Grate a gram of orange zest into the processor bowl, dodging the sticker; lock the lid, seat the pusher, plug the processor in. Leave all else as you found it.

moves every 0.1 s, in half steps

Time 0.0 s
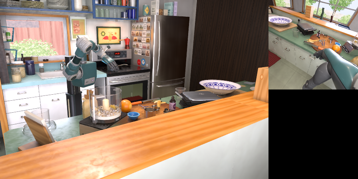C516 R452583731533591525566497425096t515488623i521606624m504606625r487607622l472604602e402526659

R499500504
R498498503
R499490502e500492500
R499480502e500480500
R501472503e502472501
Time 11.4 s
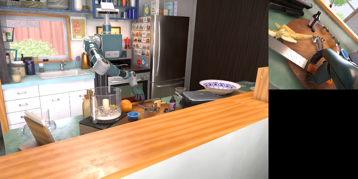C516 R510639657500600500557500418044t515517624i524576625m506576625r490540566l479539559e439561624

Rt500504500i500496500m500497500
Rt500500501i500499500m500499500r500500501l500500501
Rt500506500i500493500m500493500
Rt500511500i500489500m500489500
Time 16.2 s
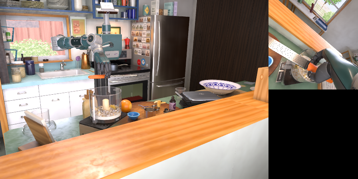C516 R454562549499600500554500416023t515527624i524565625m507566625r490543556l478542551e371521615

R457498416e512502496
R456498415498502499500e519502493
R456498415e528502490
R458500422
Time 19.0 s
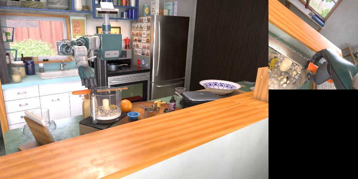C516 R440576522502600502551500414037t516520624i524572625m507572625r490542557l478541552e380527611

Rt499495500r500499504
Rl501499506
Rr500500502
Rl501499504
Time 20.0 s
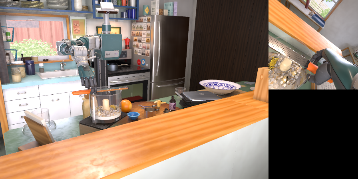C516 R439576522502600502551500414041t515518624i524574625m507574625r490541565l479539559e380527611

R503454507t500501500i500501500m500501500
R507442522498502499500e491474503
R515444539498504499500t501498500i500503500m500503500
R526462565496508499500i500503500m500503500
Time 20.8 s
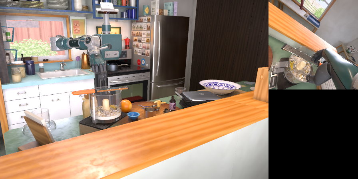C516 R451563548503600495539494408049t515515625i524579625m507579625r490541566l479539559e369521615

R547498603496516499500t500498500i500502500m500502500e496492502
R545498602497516501500t500494500i500506500m500506500e507490497
R547498603497514501500t500498500i500502500m500502500e517492492
R547498603494514501500t500493500i500506500m500506500
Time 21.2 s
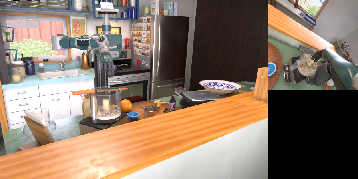C516 R460563566503600491529491405059t515510625i524584625m507584625r490541566l479539559e370520615

R547498603494514501500t500497500i500502500m500502500
R547498603497514501500t500493500i500507500m500507500
R545500602497516501500t500497500i500503500m500503500
R546506600494516501500t500493500i500507500m500507500e577494479
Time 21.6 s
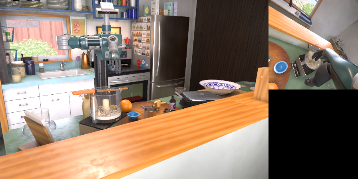C516 R471563591502599486517486402071t515504625i524590625m507590625r490541566l479539559e381519611

R546516600494516501500t500497500i500503500m500503500e590498480
R543534594494518501500t500492500i500508500m500508500e599512484
R541554587494520501500t500497500i500503500m500503500e603508489
R533572573493518500500t500492499i500507500m500508500e602498498
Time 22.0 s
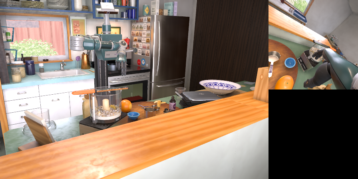C516 R480570608500598481505481402085t515497625i524597625m507597625r490541566l479539559e403520608

R528584559493518500500t500496500i500503500m500504500e602492505
R523592552494520501500t500492499i499505500m500508500e605494512
R521588545494518501500t500495499i500505499m500506500e602498520
R513554528496512499500t500496499i500505499e560502514
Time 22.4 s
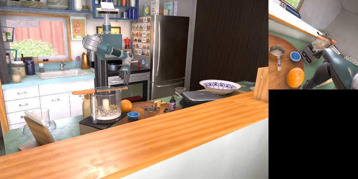C516 R486591620497597475491475404096t515489623i524605625m507605625r490541566l479539559e426519610

hold
R496500502
hold
hold
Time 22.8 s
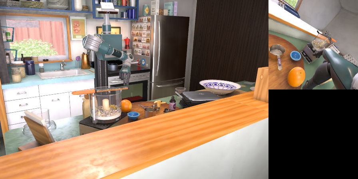C516 R485591620498597475490475404096t515488623i524605625m507606625r490541566l479539559e428519611

hold
R504500505
R504500505
hold
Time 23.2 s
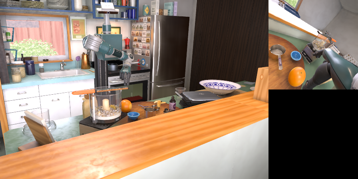C516 R486592620497597475490475404096t515488623i524605625m507606625r490541566l479539559e429519611

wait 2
Rt500499500i500502499
Rt501494498i499509496m499505498r500500503l500500501
Rt499486493i498515492m498513493r498509529l500499515
Rt500481487i498521486m498516489r496543548l497520540
Rt501483487i498520485m498515488r494576538l492562539
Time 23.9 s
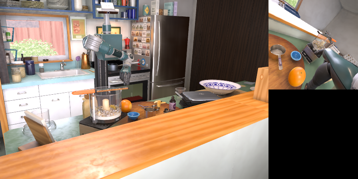C516 R486591620497597475490475404096t515478619i522613621m505615621r490543585l479537569e429519611

Rt501490490i499512488r498575510l490583508
Rt498495495m499508493r502543493l491564484
Rm500505496r503516493l499525484
Rt500499499r502510495l501507492
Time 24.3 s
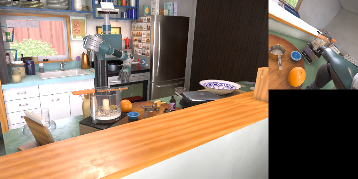C516 R486591620497597475490475404096t514464607i521630607m504629609r487623608l468622588e429519611

R500520500t501501500m500500501r501505499l502501499
R500556493t501504503i500497502m500498501
R499582487t500502502i500498502m500498502r500498502l500501500
R499588487t500503504i500496504m500495504r500496503l501497503e506544502
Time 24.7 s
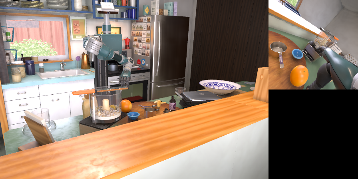C516 R486600618497597475490475404096t515466608i521628608m504629609r488628607l470623586e429526611

R499582487t500503504i500496504r500495503l501496504e505542503
R499572490t500504503i500495504m500496503e502542504
R498562492500500500500t500502501i500498501m500499500l500501499e504536505
R497552493t500507504i500496502m500498501e504530505
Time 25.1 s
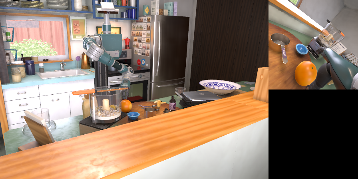C516 R485619615497597476490475404096t515470612i521623612m504624613r488623610l472617592e431535612

R499546494t500501501i500501500m500501500e502526504
R499544494t500502501i500497502m500499501e504524505
R501544496t500497498i500501500e497532505
R502544494m500499501e488546507
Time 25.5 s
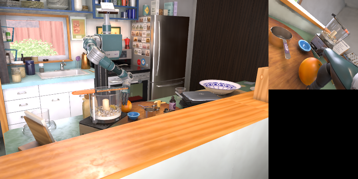C516 R485628613497597476490475404096t515472614i521622614m504624614r488623610l471619591e432541614

R501534496i500501500e485540504
R500514500
hold
hold
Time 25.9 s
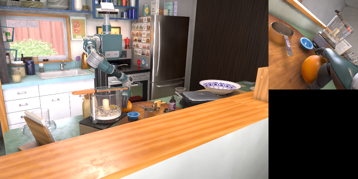C516 R485633612497597476490475404096t515471613i521623614m504623614r488623610l471619591e430546614

Rt500504503i500493505m500494504r500496504l501494505
Rt500508506i500488508m500489508r500490507l501489509
Rt500510506i500486509m500488508r500489508l500488509
Rt500508505i500486507m500488507r500488507l499490506
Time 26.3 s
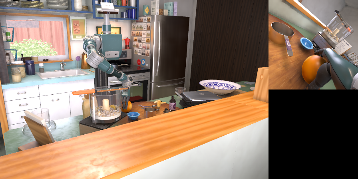C516 R485633612497597476490475404096t515479618i521610622m504612623r488613618l473604602e430546614

Rt500506503i500485505m500487504r500489505l499492505
Rt500505503i500487502m500488502r500488503l500491504
Rt500507503i500491500m500489500r500490501l500489504
R501500503t500511503i500493500m500488500r500488500
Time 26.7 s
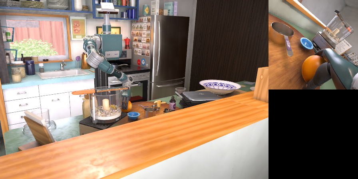C516 R485633612497597476490475404095t515486622i521595625m504597625r488599622l472591608e430546614

Rt501503501i500504500m500488500r500488500l500491502
Rt500504501i500496500m500499500r500493500l500498501
Rt500515504i500489501m500497500l500504499
Rt500529505i500483501m500494500r500497500
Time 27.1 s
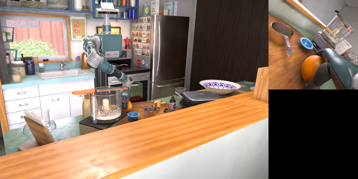C516 R485633612497597475490475404090t515488623i521593625m504595625r488591622l472588609e430546614

Rt500533504i500485501m500492500r500496500
Rt500530503i499484500m500491499
Rt499526502i499483500m500490499r500494500
Rt499522502i499482500m500489499r500493500
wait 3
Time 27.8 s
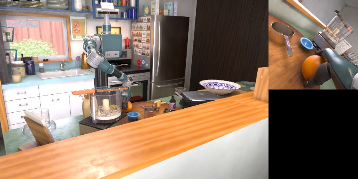C516 R485633612497597475490475404081t516497625i521591625m504593625r487590622l472591608e430546614

hold
R496500502
Rt498521502m501491500r501494500
hold
hold
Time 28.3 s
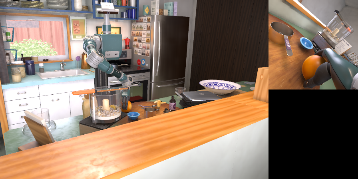C516 R484633612497597475490475404081t515497625i521591625m504593625r488590622l472591608e429546614

R501474503
R501446503
R501428498500496500500e486452486
R501420498500492500500t497521502e479444484
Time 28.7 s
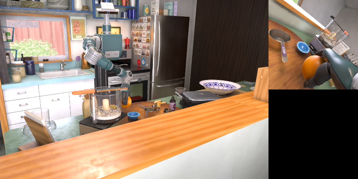C516 R484622611498597476492476403081t515496625i521591626m504593625r488590622l472591608e427541612

R500410493498488499500e471434483
R499404487498482499500e461426483
R498398482500478500500e452424485
R498396482500476500500e445422492
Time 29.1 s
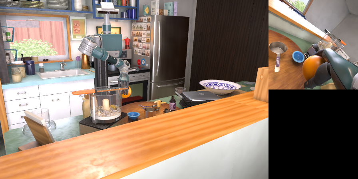C516 R484601607502597475505475403081t514496625i521591626m504593625r488590622l472591608e419525609

R497398483500476500500e442422497
R498398484500476500500e434430502
R499396480498476499500e426436506
R497398476498474499500t500521502e426442513
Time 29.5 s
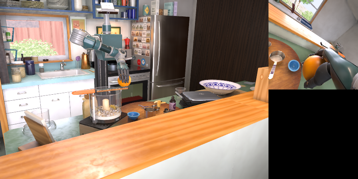C516 R483579602507597475523474406081t513496625i521591626m504593625r488590622l472591608e405510609

R496402466498474499500e420450516
R497408455498474499500e420464519
R494418441498472499500e421476522
R493430428498472499500e426488521
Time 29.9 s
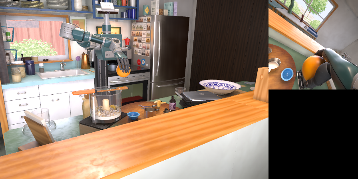C516 R482561591512596476542474413081t514496625i521590626m504593626r488589622l472591608e387501613

R490446417498474499500e438500517
R489462408498476499500e455504513
R490478402498478499500
R489490401498480499500
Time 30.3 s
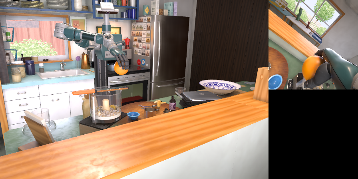C516 R480554570516596479557473422081t514496625i521590626m504593626r488589622l472591608e377501616

R489498401498480499500t500520502
R489500401498480499500
R489500401498482499500
R490504407498484499500e530514487
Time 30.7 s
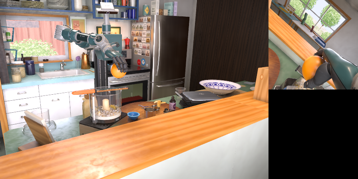C516 R477555547519596481568473431081t514496625i521590626m504592626r488589622l472591608e378504614

R494522433498488499500e528520487
R496540466497494501500
R500530493
R501508503
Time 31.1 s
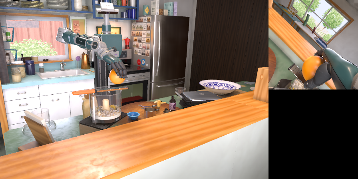C516 R476561539520596481571473435081t514496625i521590626m504592626r488589622l472591608e382508612

hold
hold
hold
hold
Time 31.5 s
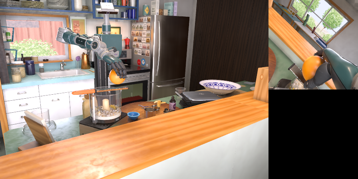C516 R476561540520596481571473435081t514496625i521590626m504592626r488589622l472591608e382508612

R503496507
hold
R502496508t501520503m500492500
hold
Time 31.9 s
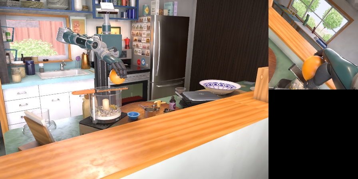C516 R476561540520596481571473435081t515495625i521590626m504592626r488589622l472591608e382508612

hold
hold
R496510509t499521502i498485500m500493499r501496500
R491524513
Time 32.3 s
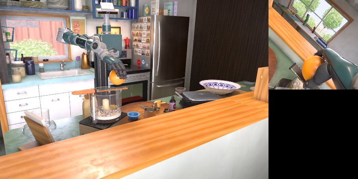C516 R476563541520596481571473435081t516495625i521590626m504592626r488589622l472591608e382508612

R489526512
R493518510
R496514509500498500500
R500508507
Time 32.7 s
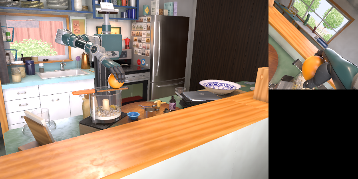C516 R474567541520596481571473435081t515496625i521590626m504592626r488589622l472591608e380510612

hold
R501500506
Rt498520502i499485500r501495500
hold
R498500503
R486500496
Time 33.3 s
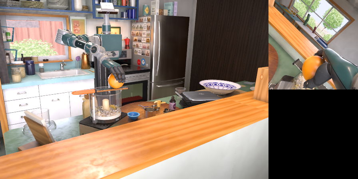C516 R474567541520596481571473435080t515496625i521590626m504592625r488589622l472591608e380510612

R472500488
R463500483
R462500482e486510503
R462500482e486510503
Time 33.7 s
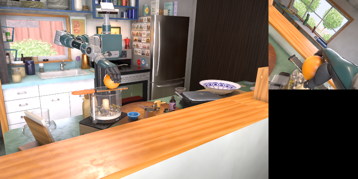C516 R468567538520596481571472435080t515496625i521590626m504592625r488589622l472591608e377512613

R462500482500502500500e486512503
R462500482e486516503
R460500481e486520503
R460500481e489516502
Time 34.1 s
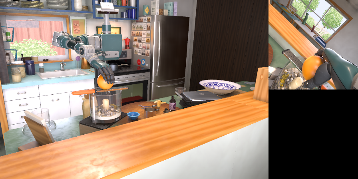C516 R459567533520596481571473435080t515496625i521590626m504592625r488589622l472591608e373515614

R463500483e493514500
R479500491t497519502i499484500m501492500e497508501
hold
hold
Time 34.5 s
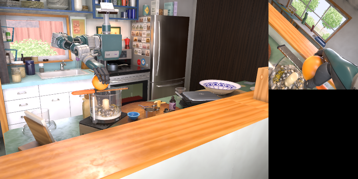C516 R454567530520596481570472435080t515496625i521590626m504592626r488589622l472591608e372516615

hold
hold
hold
hold
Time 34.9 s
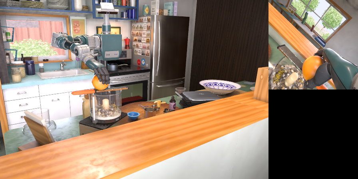C516 R454567530520596481570473435080t514496624i521590626m504592626r488589622l472591608e372516615

hold
hold
hold
Rt499520502
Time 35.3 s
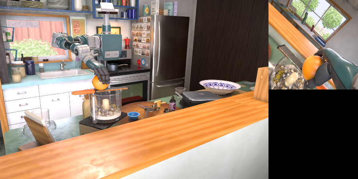C516 R454567530520596481570473435080t514496624i521590626m504592626r488589622l472591608e372516615

hold
hold
hold
hold
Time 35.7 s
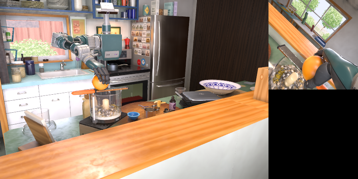C516 R454567530520596481570473435080t514496624i521590626m504592626r488589622l472591608e372516615

hold
hold
hold
hold
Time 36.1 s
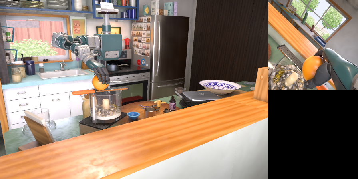C516 R454567530520596481570473435080t514496624i521590626m504592626r488589622l472591608e372516615

hold
Rt500520503i498485500m500493500
hold
hold
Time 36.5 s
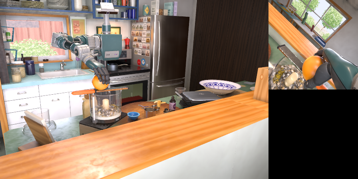C516 R454567530520596481570473435082t514495625i521590626m504592626r488589622l472591608e372516615

hold
hold
hold
hold
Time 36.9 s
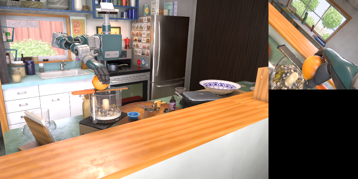C516 R454567530520596481571473435082t515494625i521590626m504592626r488589622l472591608e372516615

hold
hold
hold
hold
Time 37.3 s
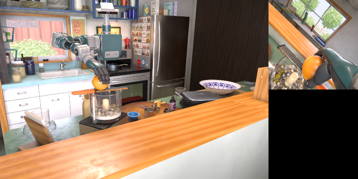C516 R454567530520596481571473435082t515494625i521590626m504592626r488589622l472591608e372516615

hold
hold
hold
hold
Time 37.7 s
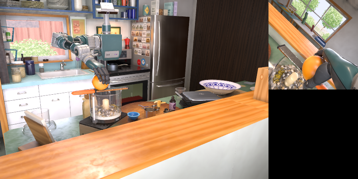C516 R454567530520596481571473435082t515494625i521590626m504592626r488589622l472591608e372516615

hold
hold
hold
hold
